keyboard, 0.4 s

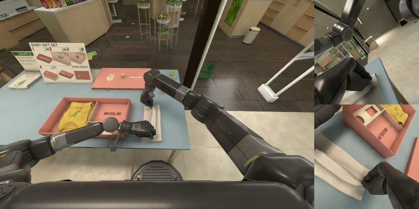R -37 568 422, 42 91 0, -91 42 -4, 0, tips 14 47 123, 22 50 125, 3 48 126, -12 47 122, -27 49 109. L -29 569 205, 49 87 -1, -87 49 -3, 0, tips 12 -44 123, 21 -48 125, 3 -52 125, -13 -47 121, -28 -49 109. Base. Head 0 52. Camera 615, 0 80 60, 100 0 0

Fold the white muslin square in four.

R> a19 f14 s1 l2 L> a18 f15 s1 q1 l2
